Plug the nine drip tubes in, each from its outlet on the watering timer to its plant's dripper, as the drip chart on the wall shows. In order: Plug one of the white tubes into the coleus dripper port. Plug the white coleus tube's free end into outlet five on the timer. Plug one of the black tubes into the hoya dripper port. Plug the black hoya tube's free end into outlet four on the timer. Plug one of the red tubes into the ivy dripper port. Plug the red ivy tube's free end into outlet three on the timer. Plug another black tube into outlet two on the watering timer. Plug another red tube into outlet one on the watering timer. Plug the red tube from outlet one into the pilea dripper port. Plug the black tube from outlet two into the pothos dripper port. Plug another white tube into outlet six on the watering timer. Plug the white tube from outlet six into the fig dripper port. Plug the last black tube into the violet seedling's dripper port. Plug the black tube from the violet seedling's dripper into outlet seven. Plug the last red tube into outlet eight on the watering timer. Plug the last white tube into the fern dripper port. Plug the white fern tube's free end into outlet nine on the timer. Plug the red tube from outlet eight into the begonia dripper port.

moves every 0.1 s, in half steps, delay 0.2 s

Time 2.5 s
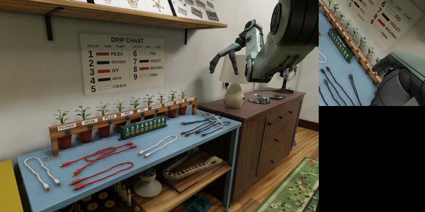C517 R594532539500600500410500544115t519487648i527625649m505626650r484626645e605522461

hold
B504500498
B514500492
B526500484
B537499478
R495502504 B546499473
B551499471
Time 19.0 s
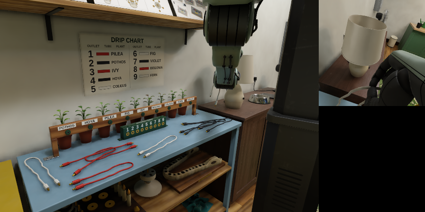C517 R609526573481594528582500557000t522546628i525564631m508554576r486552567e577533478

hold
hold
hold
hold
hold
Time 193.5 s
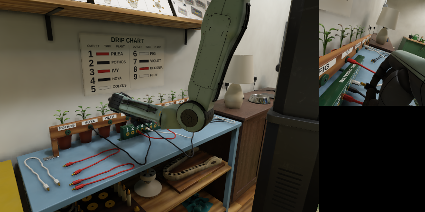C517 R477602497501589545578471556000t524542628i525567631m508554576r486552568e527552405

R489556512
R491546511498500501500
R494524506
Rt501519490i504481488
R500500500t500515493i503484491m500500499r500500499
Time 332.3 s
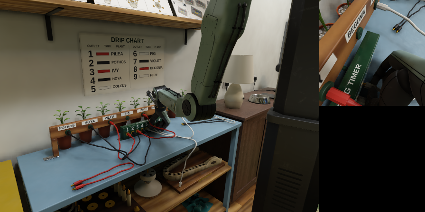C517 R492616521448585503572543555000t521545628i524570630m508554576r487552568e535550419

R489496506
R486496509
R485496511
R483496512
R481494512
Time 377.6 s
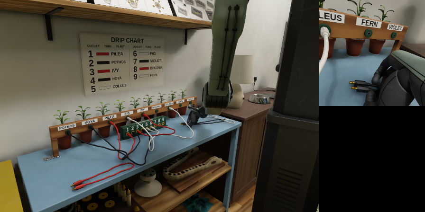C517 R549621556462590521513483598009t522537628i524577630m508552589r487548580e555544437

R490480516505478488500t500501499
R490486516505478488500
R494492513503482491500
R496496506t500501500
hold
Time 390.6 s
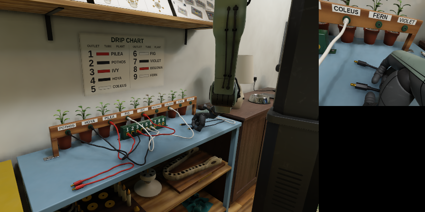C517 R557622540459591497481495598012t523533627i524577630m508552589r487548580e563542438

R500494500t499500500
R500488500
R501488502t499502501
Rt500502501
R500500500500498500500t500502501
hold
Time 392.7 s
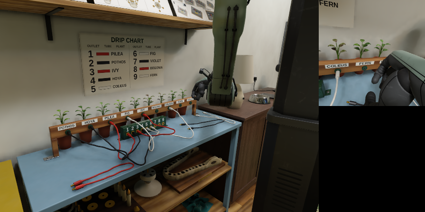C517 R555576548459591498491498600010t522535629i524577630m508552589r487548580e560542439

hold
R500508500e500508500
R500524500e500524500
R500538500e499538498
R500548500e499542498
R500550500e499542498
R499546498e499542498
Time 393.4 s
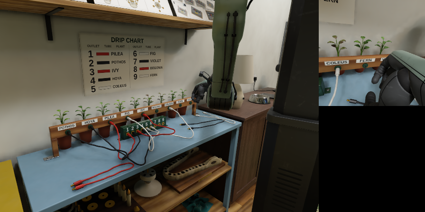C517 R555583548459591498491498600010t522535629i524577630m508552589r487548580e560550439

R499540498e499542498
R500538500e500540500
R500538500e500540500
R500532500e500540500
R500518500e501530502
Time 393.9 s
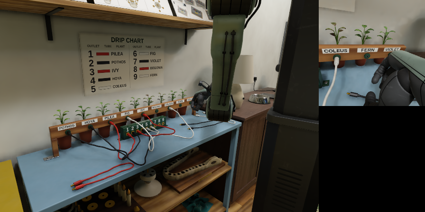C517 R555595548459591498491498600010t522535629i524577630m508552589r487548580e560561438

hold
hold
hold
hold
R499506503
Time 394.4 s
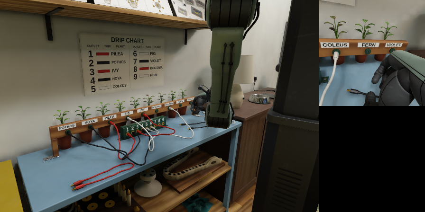C517 R555598548459591498491498600010t522535629i524577630m508552589r487548580e560565439

R497526511498506501500
R494546521498510501500
R491552524498510501500
R492544521497508499500
R497524511
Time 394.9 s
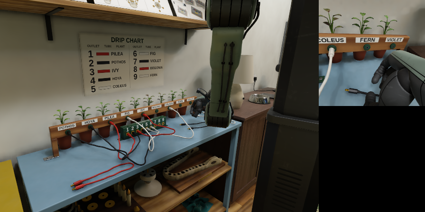C517 R553607552459591499497500600010t522535629i524577630m508552589r487548580e559564440

hold
hold
hold
hold
R482514502500494500500
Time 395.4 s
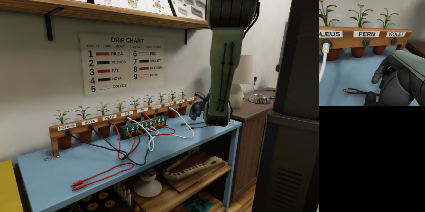C517 R553610554459591499498500600010t522535629i524577630m508552589r487548580e559564441

R463528502500488500500
R456534501500486500500
R461532502502488499500
R471530501503492501500
R481528500501496502500
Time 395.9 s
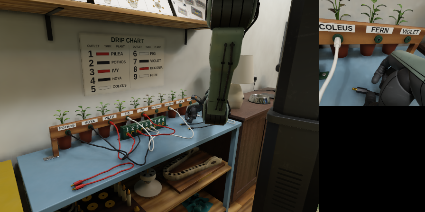C517 R545617554460591495489500599010t522535629i524577630m508552589r487548580e557563443

R491526499500498500500
R496522499
R497512499
hold
hold
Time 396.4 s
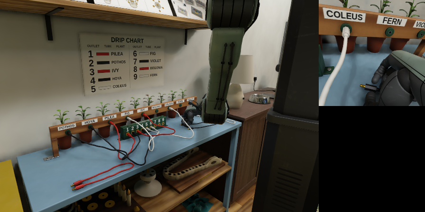C517 R542622554459591495486500599010t522535628i524577630m508552589r487548580e557562444

hold
Rt500502500i500497500
Rt500503500i500495500
hold
R500504500t500503501i501495500
Ri501495500
hold
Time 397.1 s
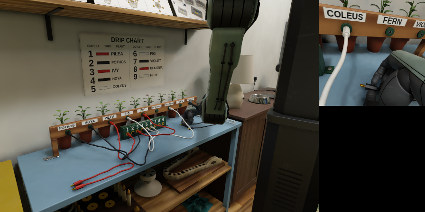C517 R542622554460591495487500599006t523538628i524573630m508552589r487548580e556563444

Rt499502500i500495500
Rt499499500i499500500
Rt500505497i501494496m500500499r500500498
Rt501513494i503488493m500500496r500500496
Rt501518491i503484490
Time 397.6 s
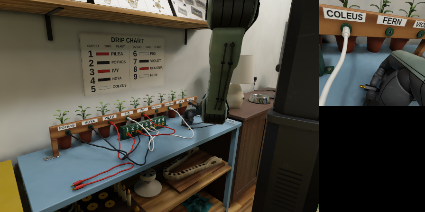C517 R542622554460591495487500599002t523539628i524569630m508552589r487548580e557563444

Rt501517492m500500496r500500496
Rt501518492i501484492m501500496r500500497
Rr500500497
Rt502518491m500500496r500500497
Rm500500496r500501497
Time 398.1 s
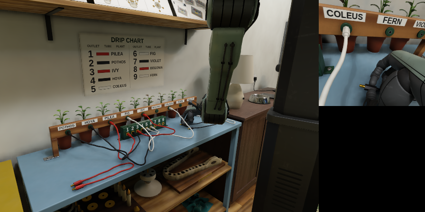C517 R542622554460591495487500599000t523541628i527566630m508552583r487548574e557563444

hold
Rt502519490m500500497r500501497
hold
R499500498i502485491m500501498r500501497
R500486500
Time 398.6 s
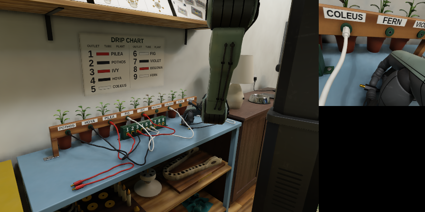C517 R542622554460591495487500599000t523541628i526566630m508553578r487549570e557563444

R503466501501502502500t502516492i502487492m500501498r499502499
R512444505500510506500t502512494i502491495m500501498r499502499
R521430506497518511500t501508496i501494497
R528424510499524515500t502511495i502492496
R531422513500528519500t502513494i502490494
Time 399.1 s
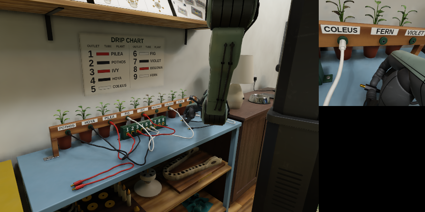C517 R544611555455589498494500600001t523541628i525567630m508554575r486552567e557563442

R534422514500528521500t502515493i502488493m500500501
R534422514502528520500t502516492i502486492
R531422513504530518500t503518490i503484490
R533420512504530518500t502518490
R532416515506530517500
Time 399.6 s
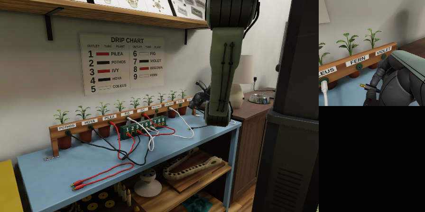C517 R553589559441580514522499597000t523541628i525567630m508554576r486552567e560564440

R530412520504530513500
R526412527502528506500
R518418536498522494500
R505440542490512482500
R498470545485508473500
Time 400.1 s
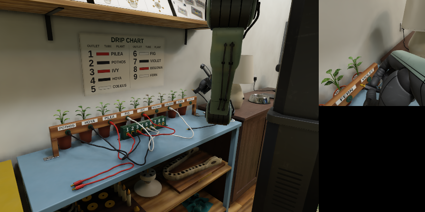C517 R561565567441575532547500588000t523541628i525567630m508554576r486552567e561561445

R503506541484512471500
R511536534486520475500
R519560525488528483500
R524574522489532487500
R527582519492534488500
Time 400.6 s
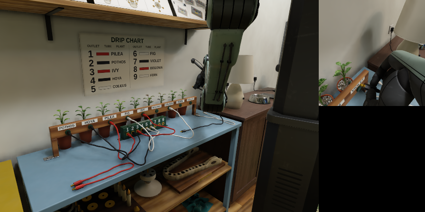C517 R563567576462588527558500581000t523541628i525567630m508554576r486552567e558554456

R525584519493532492500
R515584520494528494500
R505578523496522493500
R493566523499512496500
R487548519
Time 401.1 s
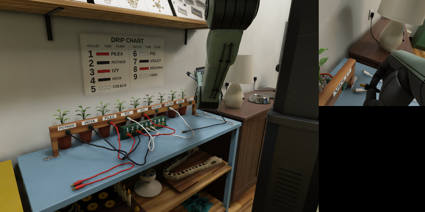C517 R570591583477593529580501560000t523541628i525567630m508554576r486552567e553551460

R492526509
hold
R499500498i503485491
Rt501513493i502489494m500500499
Rt501509495i501492496r500500499
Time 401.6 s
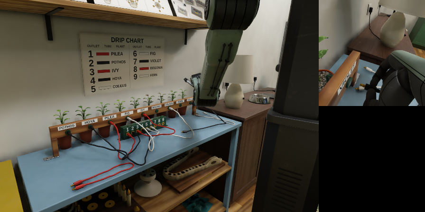C517 R568597586478593530581500559000t523541628i525567630m508554576r486552567e552550462

Rt501508496i501494497
hold
Rr500500501
R498500501
R489498510500502500500
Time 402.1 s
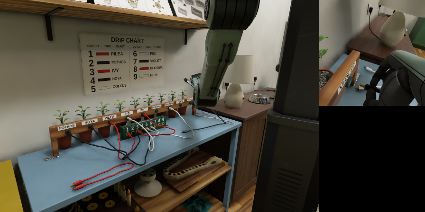C517 R568597586478593530581500559001t523541628i525567630m508554575r486552566e551550462

R480496517
R480498517
R487500513502500499500
R491498511
R492498509
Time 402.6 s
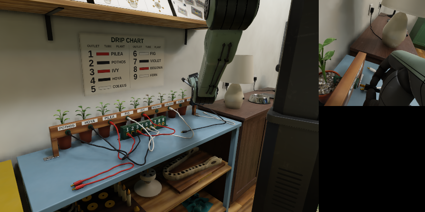C517 R564597589479593530582500558001t523541628i525567630m508554575r486552567e550547465

hold
R497500503t502510495i502491496m500500501
Rt502512494i502490495
Rt502514493i502488493
Rt503516492i502486492
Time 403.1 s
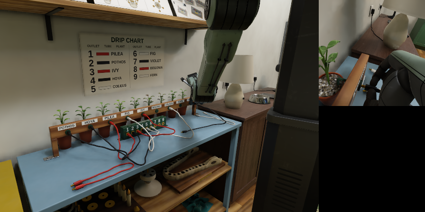C517 R563597591479593531581499558001t523541628i526567630m508554575r486552567e549546466

Rt503517491i502485491
Rt503518490i503484491
hold
R497502503
R492502502
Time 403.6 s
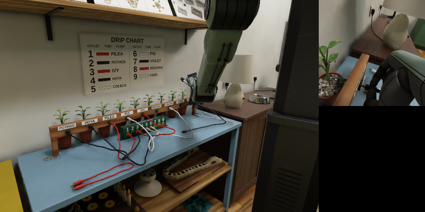C517 R563597590479593531581499558000t523541628i525567630m508554576r486552567e549546466

R491500505
R489500506
R487500506
R488498508
R486498509
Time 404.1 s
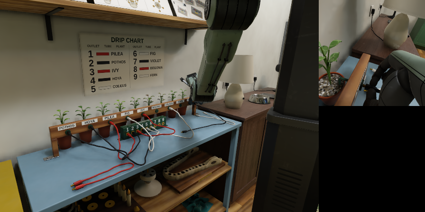C517 R562597591479593531582499558000t523542628i525567631m508554576r486552567e549546466

R483498512
R483498512
hold
hold
hold
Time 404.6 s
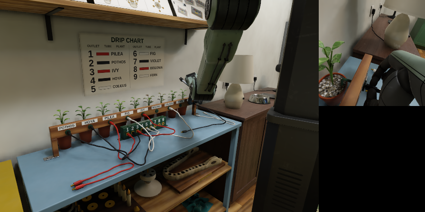C517 R561597592479593531582500558000t522542628i525567631m508554576r486552567e548544468

hold
hold
R492500502
R496500499
R499500496
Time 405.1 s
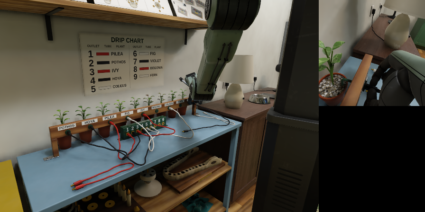C517 R561597592479593531582500558000t522542628i525567631m508554576r486552567e548544468

R503500495
hold
Rt503517491i503483489
R501500496
hold
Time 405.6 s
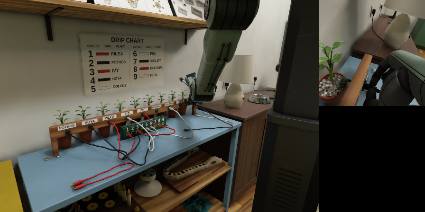C517 R562597592479593531581500558000t523542628i525567631m508554576r486552567e549545467

hold
R501500497t502512494i502489493
R500500500t500503499i500497499
R498500501t500499500i500501500
hold
R498502501t500499500i500501500
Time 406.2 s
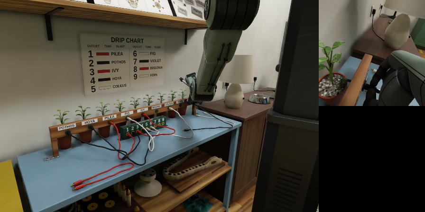C517 R562597592479593531581499558001t523541629i524568631m508554576r486552567e549545467

Rt500499500
R498496501t500496500i499503500
R499490498t500492500i499510499m500499505r500498504
R503472495t500494500i499510499m500498509r501497508
R504454486500496500500t499498500i499506499m500498509r501497508
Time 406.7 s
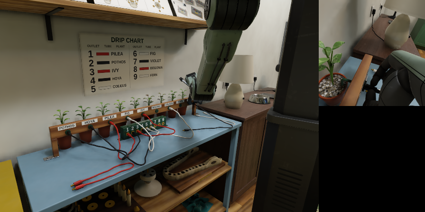C517 R561596592479593531581499558007t523537628i524572631m508554577r486552568e548545467

R503450470501484502500t499502500i500501500m500500507r500498507
R499460452501470502500i500498500m500500505r500499505
R497472444500464500500m500500504
R496484442498464501500
R494492443499464503500
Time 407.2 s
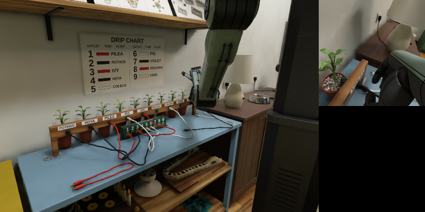C517 R561585584474593528572499570011t522535628i523578630m508552588r487548578e551551461

R494496443501462502500
R496496442499462503500
R496498442499462503500
R497500444499462503500
R495502445499462503500
